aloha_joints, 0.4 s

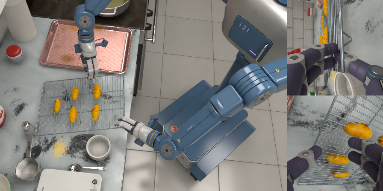R joints 127 27 78 8 -40 -108, 642 -348 1017, 22 30 -93, 15 93 33, 38, tips 0 -28 145, 12 27 146, -12 27 146. L joints 104 -14 65 -80 57 50, 677 -102 1004, 24 -89 -39, -24 34 -91, 0, tips 0 7 144, 12 -4 144, -12 -4 145. Torso joints 826. Camera 939 223 1981, -37 -32 -87, -76 64 8
[1.823, -0.250, 1.140, -1.401, 0.990, 0.865, 0.00, 0.000, 0.007, 0.144, 0.012, -0.004, 0.144, -0.012, -0.004, 0.145, 2.224, 0.480, 1.368, 0.140, -0.695, -1.893, 0.30, 0.000, -0.028, 0.145, 0.012, 0.027, 0.146, -0.012, 0.027, 0.146, 0.826]

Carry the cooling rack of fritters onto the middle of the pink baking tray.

[1.827, -0.251, 1.142, -1.407, 0.987, 0.873, 0.00, 0.000, -0.022, 0.124, 0.012, 0.016, 0.133, -0.012, 0.018, 0.132, 2.086, 0.567, 1.151, 0.323, -0.765, -1.840, 0.30, 0.000, -0.027, 0.145, 0.012, 0.027, 0.146, -0.012, 0.027, 0.146, 0.826]
